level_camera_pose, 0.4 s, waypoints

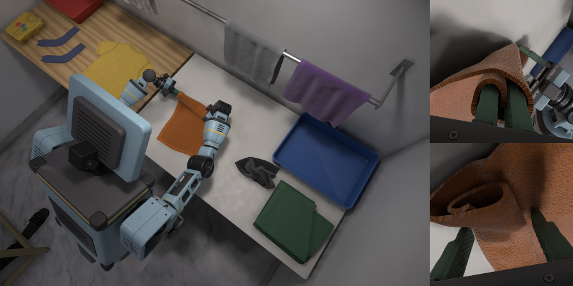R -96 1247 638, -41 86 30, -60 -1 -80, 67. L -239 1194 724, 78 52 -35, 57 -82 5, 9. Base. Camera 1267, -4 94 35, 100 5 0
R476812409459586530440499420067 L440798431578552465557418505009 B500500500

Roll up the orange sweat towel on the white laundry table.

R476812409460587529440499420054 L440799431578552465557418505009
